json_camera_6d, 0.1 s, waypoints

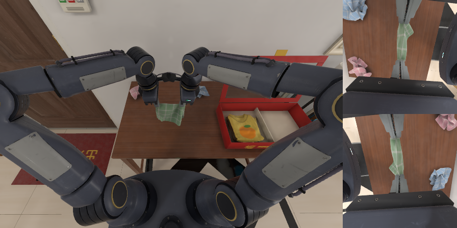R 48 -47 574, -12 48 87, 0 -88 48, 2. L -66 -47 575, 12 48 87, 0 87 -49, 2. Base. Head 0 54. Camera 651, 0 -58 -81
{"right": {"position": [0.048, -0.047, 0.574], "rotation": [-0.992, -0.059, -0.110, -0.001, -0.875, 0.484], "gripper": 0.002}, "left": {"position": [-0.066, -0.047, 0.575], "rotation": [0.993, -0.060, -0.103, 0.002, 0.873, -0.489], "gripper": 0.002}, "base": [0.000, 0.000, 0.000], "head": [0.001, 0.948]}

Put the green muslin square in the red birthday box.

{"right": {"position": [0.069, -0.060, 0.546], "rotation": [-0.992, -0.059, -0.109, -0.001, -0.875, 0.484], "gripper": 0.000}, "left": {"position": [-0.046, -0.061, 0.545], "rotation": [0.993, -0.058, -0.103, 0.001, 0.874, -0.486], "gripper": 0.000}, "base": [0.000, 0.000, 0.000], "head": [0.016, 0.947]}
